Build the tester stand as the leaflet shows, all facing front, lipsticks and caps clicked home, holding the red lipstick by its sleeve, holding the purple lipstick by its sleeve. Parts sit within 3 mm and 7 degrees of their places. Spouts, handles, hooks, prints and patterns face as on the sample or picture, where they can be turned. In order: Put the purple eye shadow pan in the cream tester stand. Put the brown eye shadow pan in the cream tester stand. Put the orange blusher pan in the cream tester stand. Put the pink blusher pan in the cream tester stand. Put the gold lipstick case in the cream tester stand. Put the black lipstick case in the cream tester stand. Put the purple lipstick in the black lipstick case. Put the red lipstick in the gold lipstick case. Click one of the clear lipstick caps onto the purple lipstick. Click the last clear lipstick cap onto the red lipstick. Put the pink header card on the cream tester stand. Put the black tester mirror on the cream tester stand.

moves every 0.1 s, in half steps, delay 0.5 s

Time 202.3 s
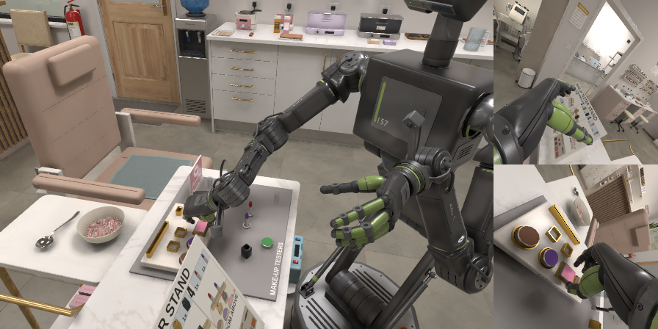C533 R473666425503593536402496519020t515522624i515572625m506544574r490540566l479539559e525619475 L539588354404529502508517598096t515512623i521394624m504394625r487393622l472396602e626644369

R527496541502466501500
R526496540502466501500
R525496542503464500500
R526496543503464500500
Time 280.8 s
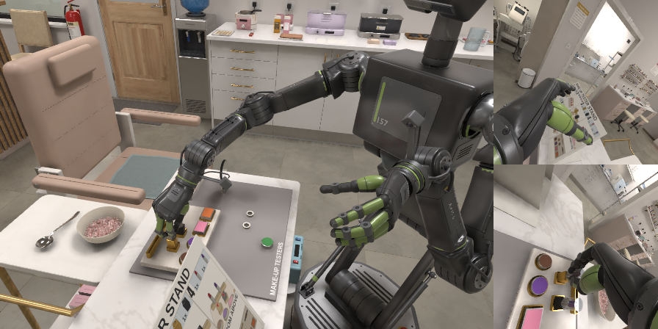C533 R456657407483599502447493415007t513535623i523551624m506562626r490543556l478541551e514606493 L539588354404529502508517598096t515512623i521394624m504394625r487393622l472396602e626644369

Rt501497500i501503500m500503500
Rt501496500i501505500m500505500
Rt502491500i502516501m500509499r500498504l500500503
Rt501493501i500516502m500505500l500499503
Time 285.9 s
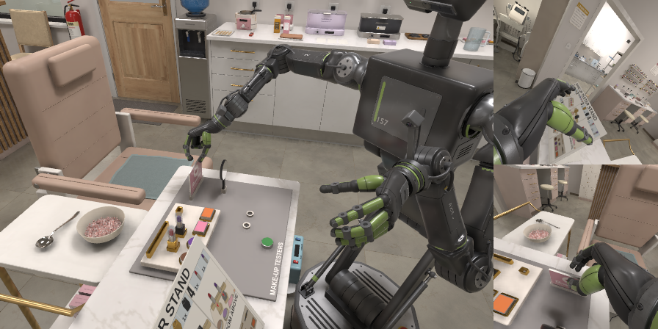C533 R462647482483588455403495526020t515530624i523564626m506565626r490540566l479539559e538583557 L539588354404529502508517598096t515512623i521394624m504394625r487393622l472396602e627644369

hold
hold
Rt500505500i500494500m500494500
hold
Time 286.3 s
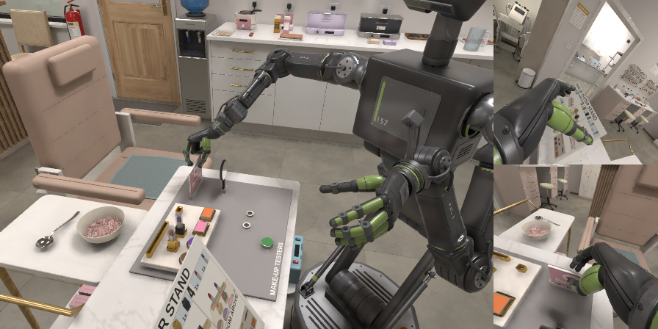C533 R462652482483588455403495526020t515530624i523564626m506565626r490540566l479539559e538587556 L539588354404530502508517598096t515512623i521394624m504394625r487393622l472396602e627644369

R503498500i500494500m500494500
Rt500504500i500494500m500494500
Rt500504500i500494500m500494500
Rt500504500i500494499m500494499
Rt500504500i500495499m500495499
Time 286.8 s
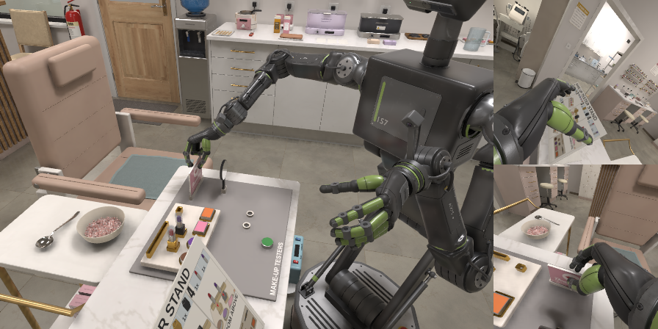C533 R461653482483588455403495526015t515532624i524561626m506562626r490540566l479539559e538587556 L539588354404529502508517598096t515512623i521394624m504394625r487393622l472396602e627644369

Rt500503499i500498499m500498499
Rt501509497i499496499m499496498r500501498l500500498
Rt501514494i498494497m499494496r500500497l501500497
Rt501514494
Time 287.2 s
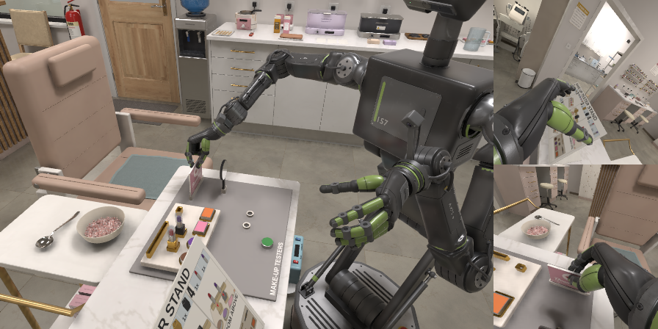C533 R461653482483588455404495526003t515537624i524554626m507554626r490540566l479539559e538587556 L539588354404529502508517598096t515512623i521394624m504394625r487393622l472396602e627644369

Rt502514495i498493497m499493496r500500497l501501497
Rm499493497r500500497
Rl500500498
Rm500493497r499500497l500500498
R503490500
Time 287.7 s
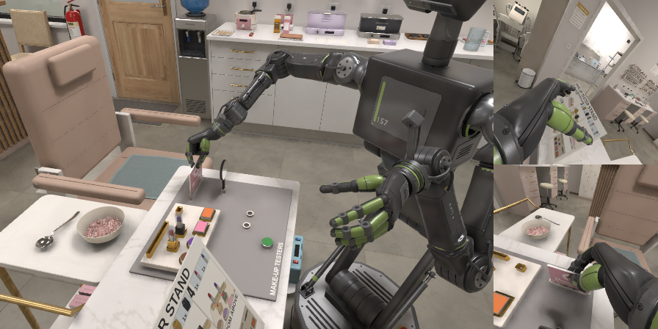C533 R461653482483588455403495526000t515538624i524552625m506553625r491540564l479539557e538587556 L539588354404529502508517598096t515512623i521394624m504394625r487393622l472396602e627644369

R503478500r500501497l500501498
R501464498
R503452500
R501444488r499501499l500501499
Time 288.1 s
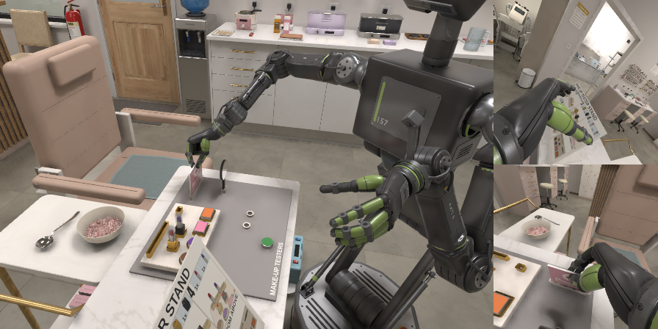C533 R461653482483588455404495526000t515538624i523552625m506553625r491540561l479540554e538587556 L539588354404529502508517598096t515512623i521394624m504394625r487393622l472396602e627644369

R493438468
R485450441
R478474419r500501499
R473492406498500499500e454578429
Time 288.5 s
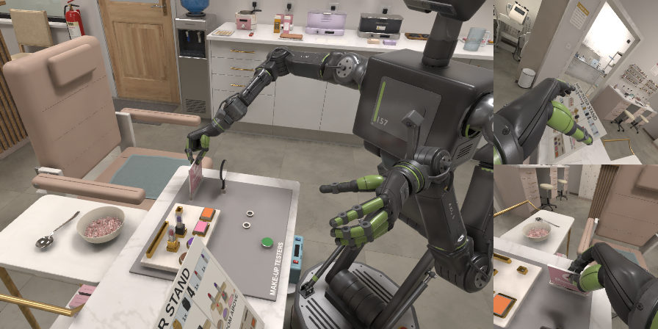C533 R461648482483588455404495526000t515538624i523552625m506552625r490541558l479540552e538586557 L539588354404529502508517598096t515512623i521394624m504394625r487393622l472396602e627644369

R472496400e452568415
R474496401e455556410
R475498402
R475496402
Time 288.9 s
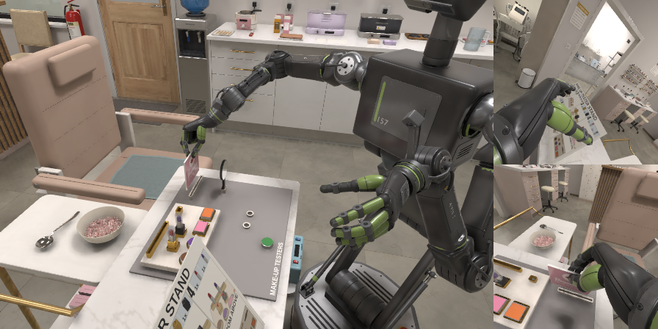C533 R459638474484588455403495526000t515538624i523552625m506552625r490541557l478541551e536588554 L539588354404529502507517598096t515512623i521394624m504394625r487393622l472396602e627644369

R475496402500498500500
R473496403
R473498403
R476498408
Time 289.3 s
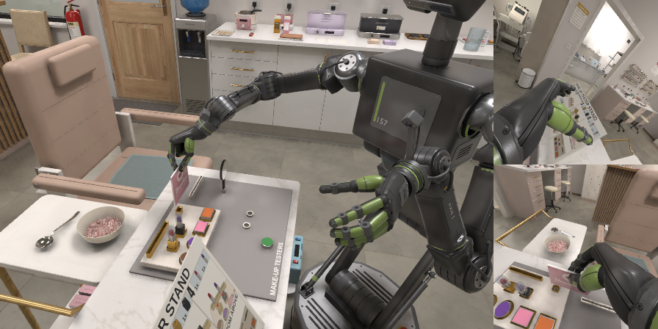C533 R452637452485588454403496525000t515538624i523552625m506552625r490542556l478541551e526603537 L539588354404530502507517598096t515512623i521394624m504394625r487393622l472396602e626644369

R480498417e485492414
R485504441
R493516471
R500518493
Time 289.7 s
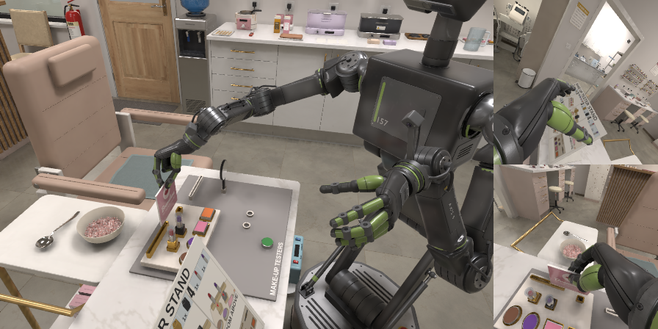C533 R446638431486588454403497524000t515538624i523552625m506552625r490542556l478541551e518609516 L539588354404530502507517598096t515512623i521394624m504394625r487393622l472396602e626644369

R502510501
hold
hold
hold
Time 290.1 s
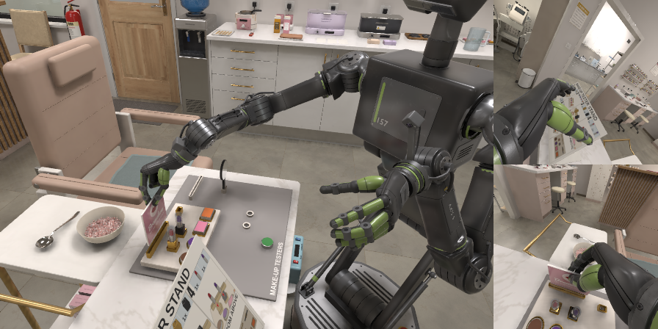C533 R442639415486588455403497524000t515538624i523552625m506552625r490542556l478541551e515609498 L539588354404529502507517598096t515512623i521394624m504394625r487393622l472396602e626644369

R504498498
R505500496502502501500
R505504496
R504508498503502502500
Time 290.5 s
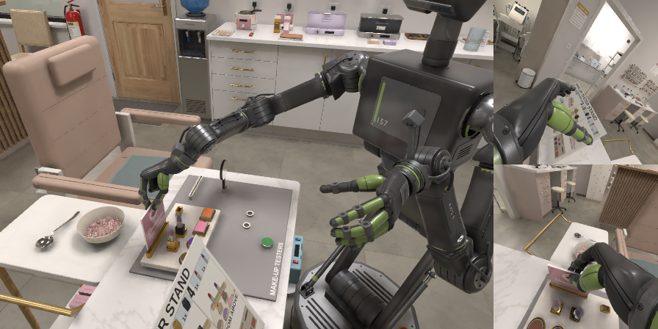C533 R442641415485588454403496524000t515538624i523552625m506552625r490542556l478541551e516610496 L539588354404529502508517598096t515512623i521394624m504394625r487393622l472396602e626644369

R503512500
R503516500
R502518501
R503518502
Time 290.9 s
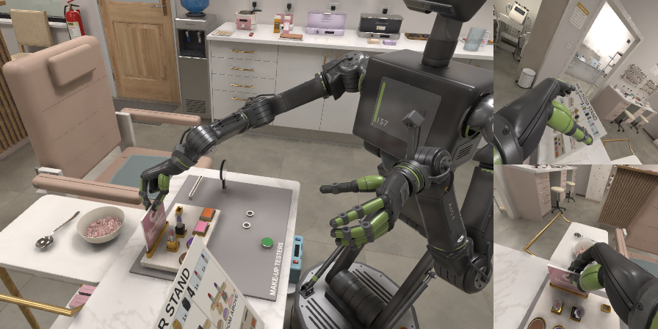C533 R442642415485588455403496525000t515538624i523552625m506552625r490542556l478541551e516610496 L539588354404529502508517598096t515512623i521394624m504394625r487393622l472396602e626644369

R503510502
R503502500t501511497i499495499m500495498r500501500
Rt500504499i500498499m500498499
R503498500t500499500i500501500m500501500r500499500
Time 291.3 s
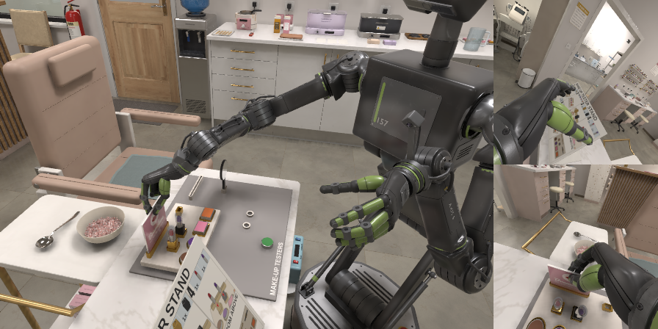C533 R442645414484588456403495526000t515538624i523552625m506552625r490542556l478541551e516611495 L539588354404529502508517598096t515512623i521394624m504394625r487393622l472396602e626644369

Rt500497500i500503500m500503500r500499500
Rt500495500i500505500m500505500
Rt500492500i500509500m500509500r500499502l500499501
Rt500496500r500499506l500498505
Rt500499500m500504500l500499504
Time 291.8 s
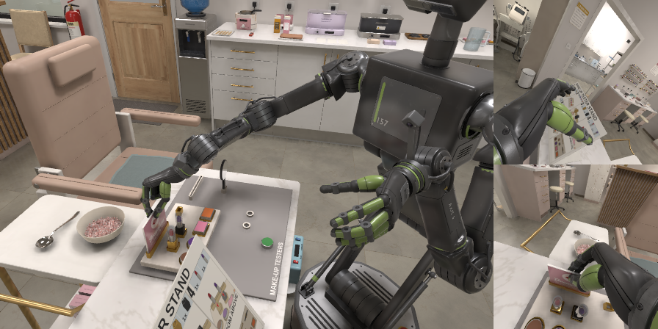C533 R442647415484588456404495526000t515538624i524552626m507553626r490543556l478541551e517612495 L539588354404529502508517598096t515512623i521394624m504394625r487393622l472396602e626644369

Ri500501500
Rr500500502l501500502
Rr500500502l500500502
Rr500500502l500500502
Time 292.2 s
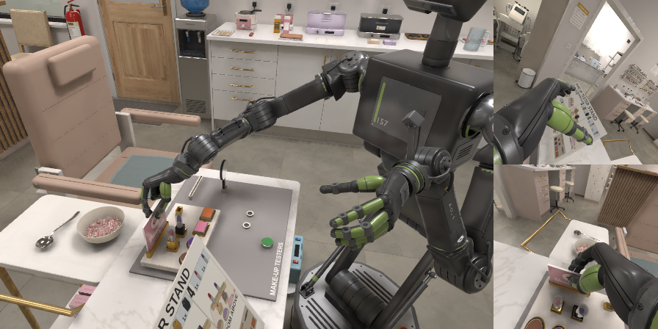C533 R442648414484588456403495526011t515532624i524558625m507558626r490541557l478541552e517612494 L539588354404529502508517598096t515512623i521394624m504394625r487393622l472396602e626644369

Rr500500502l500500502
Rr500500502
R503494500
R503484500
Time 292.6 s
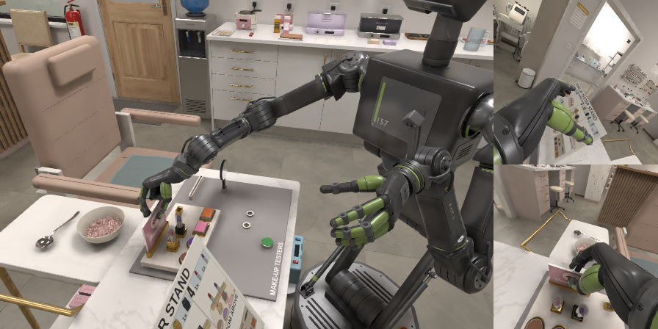C533 R442648414484588456403495526016t515531624i524562626m507562626r490541563l478540556e517612494 L539588354404529502508517598096t515512623i521394624m504394625r487393622l472396602e626644369

R502470501l501499501
R504454505
R511444512t500497500i500503500m500503500
R530458538501500498500
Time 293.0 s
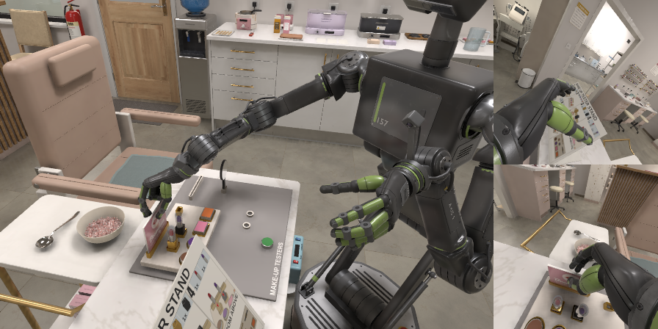C533 R442648414484588456404495526016t515531624i524562625m507562626r490540565l478540559e517612494 L539588354404529502508517598096t515512623i521394624m504394625r487393622l472396602e626644369

R547480565504500498500e505498574
R558498582e512500591
R560504586504498498500e519498596
R560506586504498498500e524494592
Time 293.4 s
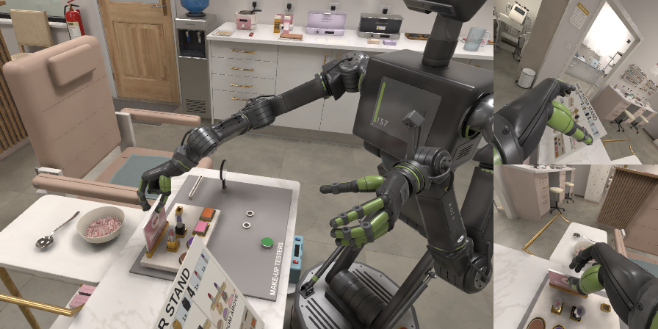C533 R443641415484588456403495526016t515531624i524562625m507562626r490540566l479539560e516611495 L539588354404529502508517598096t515512623i521394624m504394625r487393622l472396602e626644369

R559504583504498498500e528488593
R561504584504500498500e530478589
R561506584504500498500
R561504584504498498500
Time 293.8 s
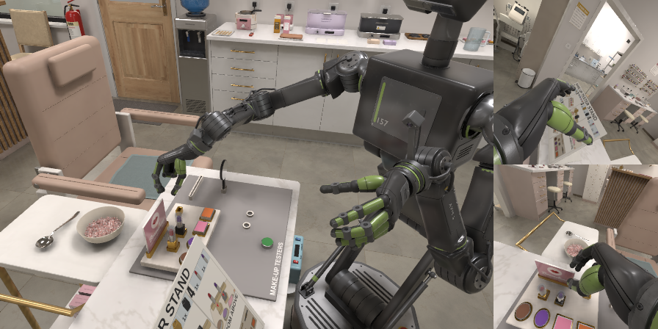C533 R452637429484589458404495526022t515528624i524565625m507565626r490540566l479539560e517610509 L539588354404529502508517598096t515512623i521394624m504394625r487393622l472396602e626644369

R561506584507498497500
R559504583
R559504580504498498500
R555502572504498498500
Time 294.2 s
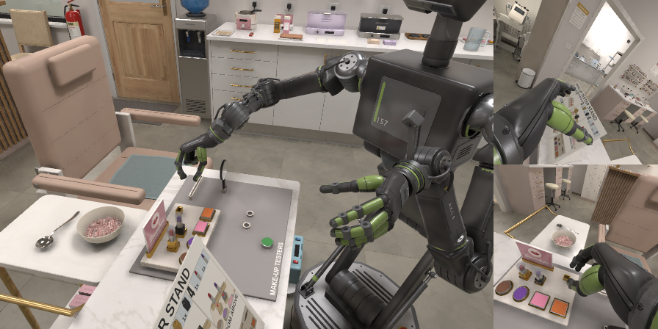C533 R465638447485591460403495525022t515528624i524565626m507565626r490540566l479539560e523607530 L539588354404529502508517598096t515512623i521394624m504394625r487393622l472396602e626644369

R549502563504500498500
R536502547
R524500532
R513498516
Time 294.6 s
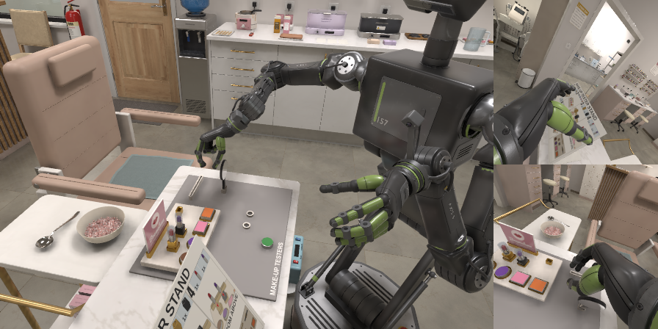C533 R477640466486592463403495524022t515528624i524565626m507565626r490540566l479539560e532596548 L539588354404529502508517598096t515512623i521394624m504394625r487393622l472396602e626644369

hold
hold
hold
R498508499502500501500
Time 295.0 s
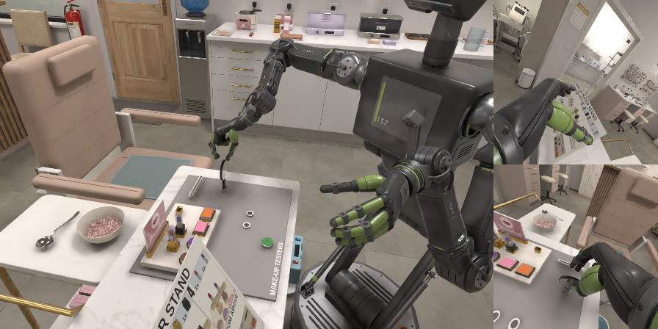C533 R486641478487593465403495524022t515528624i524565626m507565626r490540566l479539560e540578559 L539588354404529502508517598096t515512623i521394624m504394625r487393622l472396602e626644369

R496518499
R497526500502498501500
R500530500
R501526498
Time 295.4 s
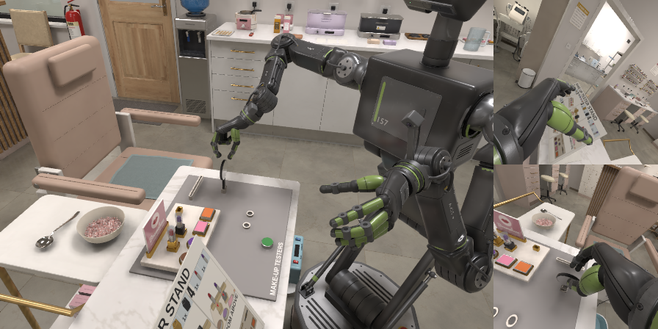C533 R487641479487593465403495524022t515528624i524565626m507565626r490540566l479539560e541575560 L539588354404530502508517598096t515512623i521394624m504394625r487393622l472396602e626644369

R503516500
R503506500
hold
hold
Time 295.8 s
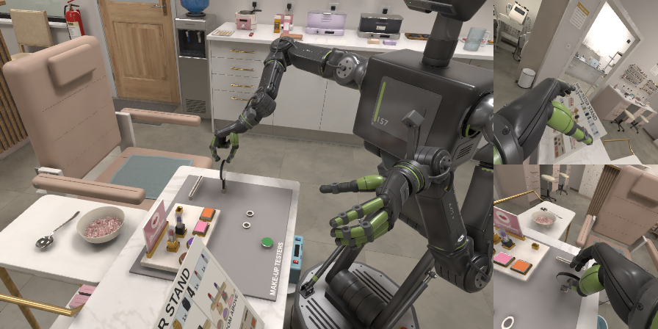C533 R485646479487593466403495523022t515528624i524565626m507565626r490540566l479539560e540577559 L539588354404529502508517598096t515512623i521394624m504394625r487393622l472396602e626644369

Rt500506500i500495500m500494500
hold
Ri500494500m500494500
Rt500504500i500494500m500494500
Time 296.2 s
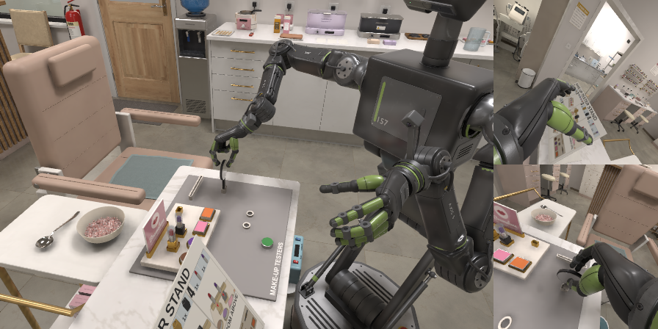C533 R485649479487593466403495523022t515528624i524565626m507565626r490540566l479539560e540580559 L539588354404529502508517598096t515512623i521394624m504394625r487393622l472396602e626644369

Rt500504500i500494500m500494500
Rt500504500i500494500m500494500
Rt500499500i500494500m500499500
Rt501506498i499497499m499497498
Rt501513496i498496498m499495497r500500497l500500498
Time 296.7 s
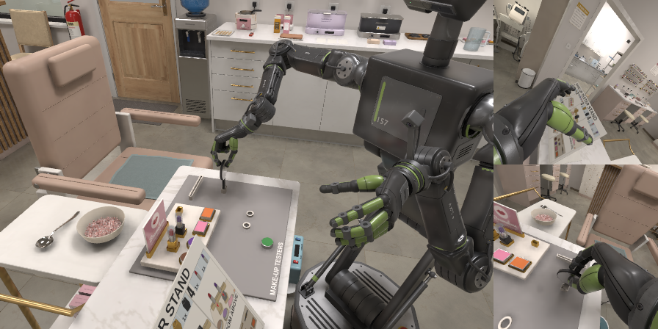C533 R485649479487593466403495523011t515534624i524560626m507560626r490540566l479539560e540580559 L539588354404529502508517598096t515512623i521394624m504394625r487393622l472396602e626644369

Rt502518494i498495497m499493496l501500497
Rt502516495r500500497
Ri499492497m500492497r500500497l501500497
Rr500500497
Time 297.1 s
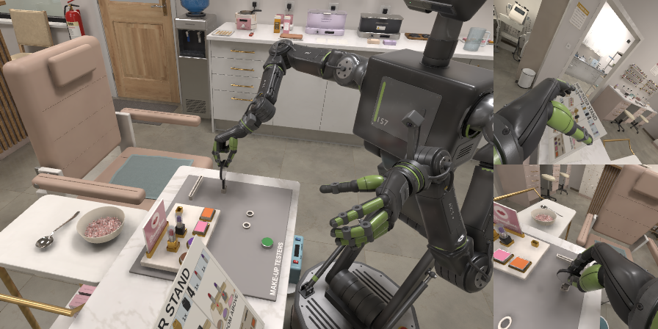C533 R485649479487593466403495523006t515534625i524555627m507555626r490540566l479539560e540580559 L539588354404529502508517598096t515512623i521394624m504394625r487393622l472396602e626644369

Ri498492497r500500497l500500498
Rt501515495m499492496r500500497l500500498
R503496500
R503486500r500501497l500501498
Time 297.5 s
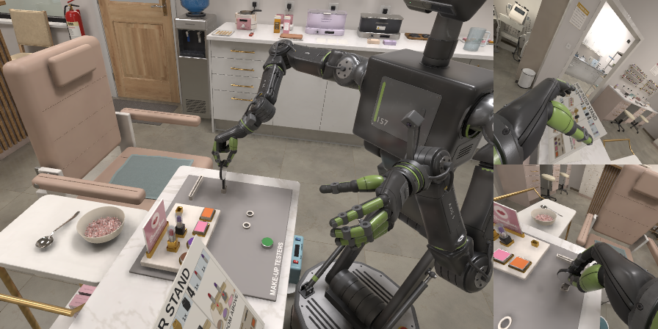C533 R485649479487593466403495523003t515537624i524555626m506555625r490540563l479539557e540580559 L539588354404530502508517598096t515512623i521394624m504394625r487393622l472396602e626644369

R503474500
R500462497
R494458491r499501499l500501499
R476464471
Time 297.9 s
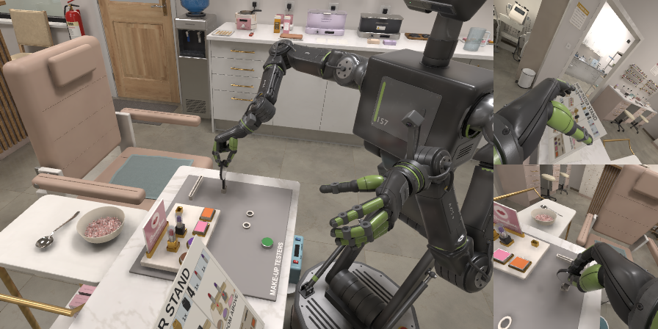C533 R485649479487593466403495523003t515536624i524555626m507554626r490540560l479539554e540580559 L539588354404529502508517598096t515512623i521394624m504394625r487393622l472396602e626644369

R455476449500502500500
R441482434r500501499l500501499e457592446
R436482431
R435482428502500501500
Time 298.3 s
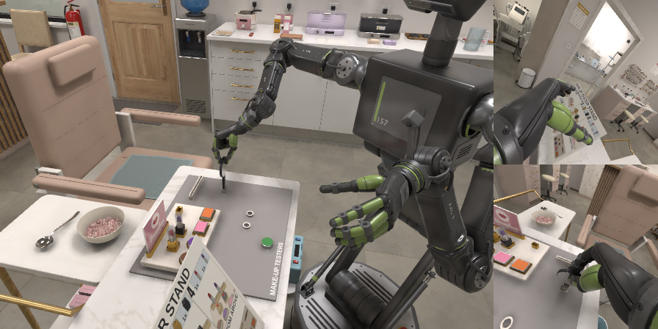C533 R485645479487593466403494523003t515536624i524555626m507554626r491541557l479540552e540578559 L539588354404529502508517598096t515512623i521394624m504394625r487393622l472396602e626644369

R437482429
R437480429500502503500
R438482432500502503500
R443486438e464516422
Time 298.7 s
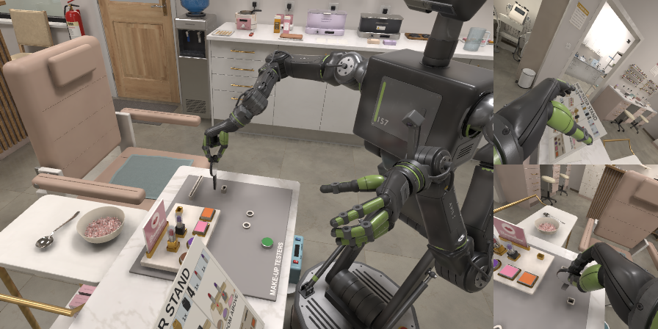C533 R477639470487593466403495524003t515536624i524555626m507554626r490542556l478541551e535590553 L539588354404530502507517598096t515512623i521394624m504394625r487393622l472396602e626644369

R453492448
R475506470
R492516490
R502512501
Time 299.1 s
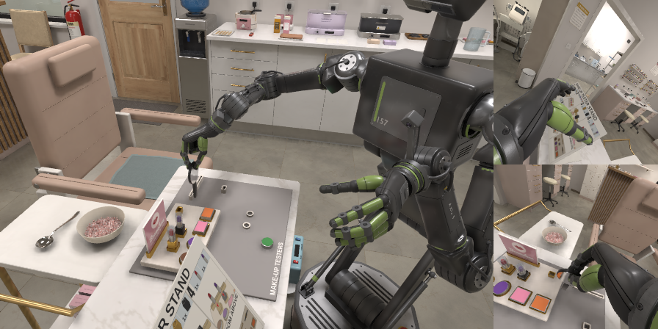C533 R462636455487593467403495524003t515536624i524555626m507554626r490542556l478542551e525604535 L539588354404530502507517598096t515512623i521394624m504394625r487393622l472396602e627644369

hold
R503498500
hold
hold
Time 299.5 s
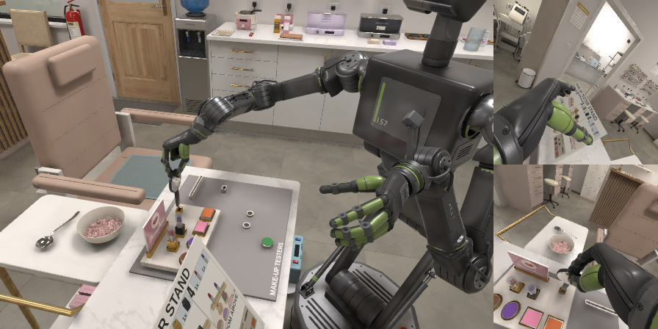C533 R452635444487594467403495524003t515536624i524555626m507554626r490542556l478542551e519606521 L539588354404530502507517598096t515512623i521394624m504394625r487393622l472396602e626644369

hold
R504498501502498501500
R507500500503496500500
R507502500503496500500
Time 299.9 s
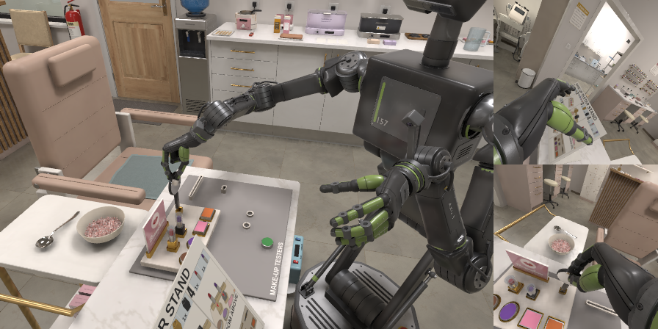C533 R452637444486593467403494524003t515536624i524555626m507554626r490542556l478542551e519607521 L539588354404529502508517598096t515512623i521394624m504394625r487393622l472396602e626644369

R506506499503496500500
R504512498
R504516498
R503518500
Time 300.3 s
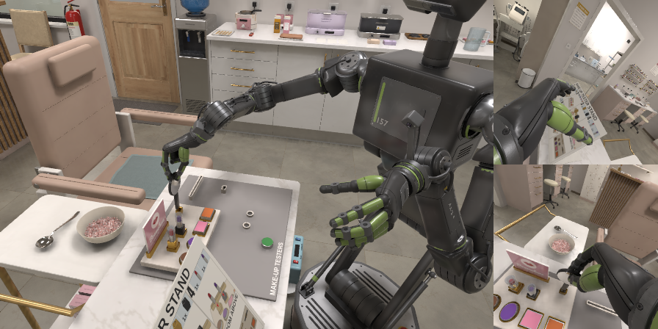C533 R452637444486594467403494524003t515536624i524555626m507554626r490542556l478542551e519607521 L539588354404529502508517598096t515512623i521394624m504394625r487393622l472396602e626644369

R503518500
R503510500
Rt500511496i499495498m499494497
Rt500504499i500498499m500498499
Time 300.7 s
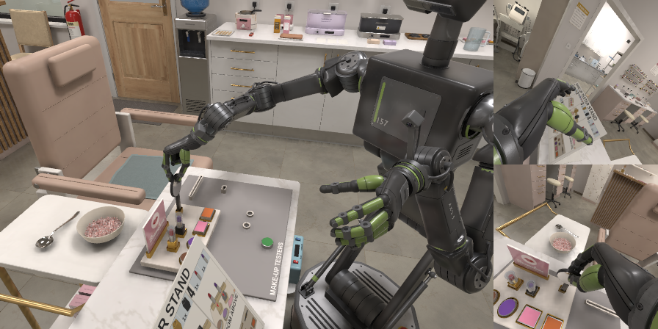C533 R452639444488594469402494521003t515536624i524555626m507554626r490542556l478542551e520608521 L539588354404529502508517598096t515512623i521394624m504394625r487393622l472396602e626644369

Rt500499500i500501500m500501500
Rt500497500i500503500m500503500
Rt500495500i500505500m500505500
Rt500492499i500509499m500511499r500500503l500499504
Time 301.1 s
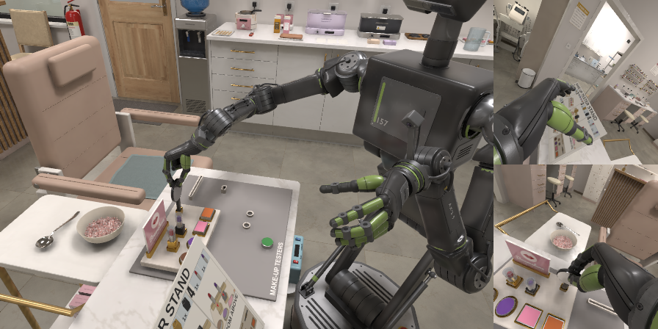C533 R452644443488594469402494521003t515536624i524555626m507554626r490542556l478542551e520609521 L539588354404530502508517598096t515512623i521394624m504394625r487393622l472396602e626644369

Rt500496500i500507500m500508500r500499504l500499503
Rm499504500r500498507l501498506
Rr500500504l500499503
Rr500500504l500500503
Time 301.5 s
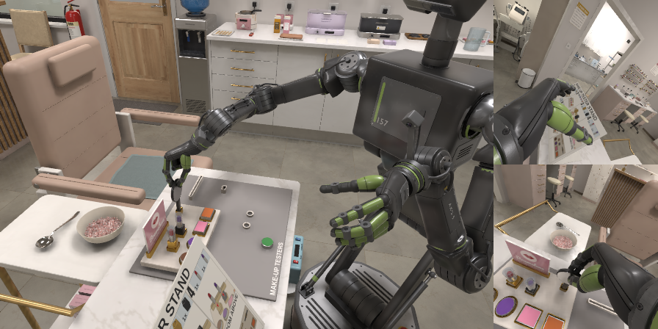C533 R452643444488594469402494521007t515534625i524556626m507556626r490542556l478542551e520609521 L539588354404529502508517598096t515512623i521394624m504394625r487393622l472396602e626644369

Rr500500502l500500502
Rr500500502
Rr500500502
R503496500l501500501
